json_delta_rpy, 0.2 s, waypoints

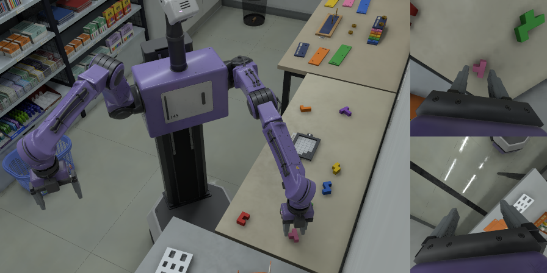R 471 -496 296, 0 0 -100, 0 100 0, 94. L 677 167 42, 0 0 -100, 28 96 0, 44. Base. Camera 1346 -319 1233, -70 21 -69, 34 94 -6

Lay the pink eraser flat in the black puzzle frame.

{"right": {"position": {"x": 0.1, "y": 0.1, "z": -0.1}}, "left": {"position": {"x": -0.8, "y": 0.3, "z": -7.2}}, "base": {"forward": -0.6, "left": 0.0, "turn_left": 0.0}}
